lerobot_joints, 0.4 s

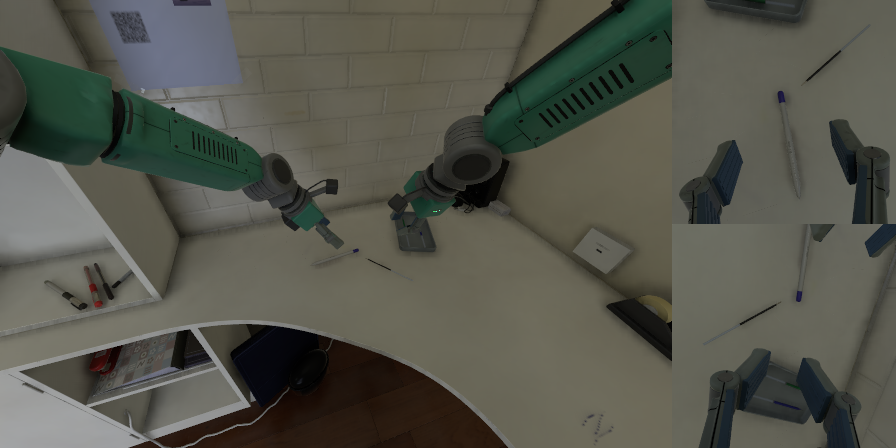R joints 146 22 17 120 -73 -17 148, 517 -241 158, 40 18 -90, 90 10 42, 26. L joints 115 -6 38 75 -3 -25 123, 582 -100 99, 13 -56 -82, -98 -21 -1, 72. Torso joints 204. Base. Camera 128 -20 499, 76 -15 -63, -20 -98 0
{"right_j1.pos": 145.7, "right_j2.pos": 21.6, "right_j3.pos": 17.5, "right_j4.pos": 119.7, "right_j5.pos": -73.3, "right_j6.pos": -16.8, "right_j7.pos": 148.1, "right_grip.pos": 22, "left_j1.pos": 115.0, "left_j2.pos": -6.1, "left_j3.pos": 37.9, "left_j4.pos": 74.9, "left_j5.pos": -3.5, "left_j6.pos": -24.5, "left_j7.pos": 122.6, "left_grip.pos": 62, "t1.pos": 203.6, "forward.pos": 0.0, "left.pos": 0.0, "turn_left.pos": 0.0}

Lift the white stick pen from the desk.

{"right_j1.pos": 146.2, "right_j2.pos": 16.5, "right_j3.pos": 14.6, "right_j4.pos": 119.9, "right_j5.pos": -74.2, "right_j6.pos": -11.6, "right_j7.pos": 154.9, "right_grip.pos": 22, "left_j1.pos": 114.3, "left_j2.pos": -8.4, "left_j3.pos": 36.9, "left_j4.pos": 71.9, "left_j5.pos": -3.4, "left_j6.pos": -26.1, "left_j7.pos": 124.8, "left_grip.pos": 62, "t1.pos": 203.0, "forward.pos": 0.0, "left.pos": 0.3, "turn_left.pos": 0.0}
